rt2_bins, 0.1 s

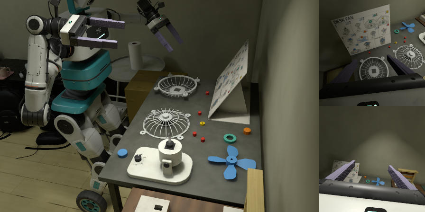R 414 -350 501, 96 22 -15, 20 -97 -14, 128. L 482 168 273, 64 -14 -76, -21 -98 1, 116. Base. Camera 797 -1138 773, -26 80 -54, 96 27 -6

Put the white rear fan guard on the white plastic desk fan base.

0 128 128 128 128 128 128 0 123 113 122 128 131 140 82 128 128 128
